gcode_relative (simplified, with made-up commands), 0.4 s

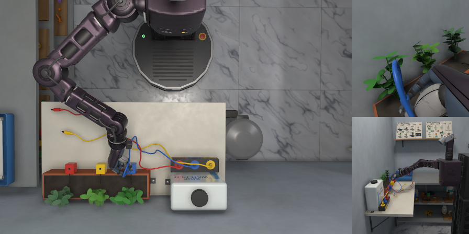R 619 -175 159, 63 53 -56, 64 -77 0, 3, tips 13 29 104, 13 50 105, 6 37 53, -9 34 48, -18 34 43. Base. Camera 397 -21 1207, 2 2 -100, 0 100 2

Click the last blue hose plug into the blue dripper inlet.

G91 G1 X0.4 Y0.4 Z-2.6 A-0.7 B0.2 C0.0 S0.0
